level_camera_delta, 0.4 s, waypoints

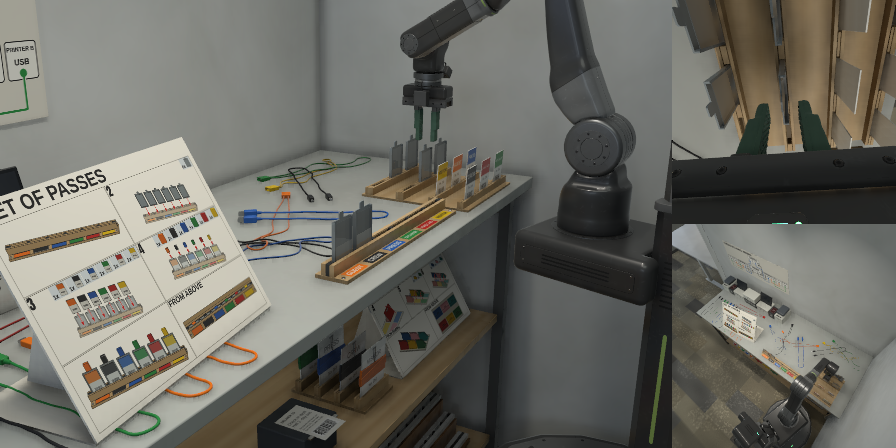R 217 381 1881, 0 100 0, 86 0 -51, 28. Base. Camera 1413, 0 31 95, 100 0 0

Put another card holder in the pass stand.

R499545499501500501500 B500500500
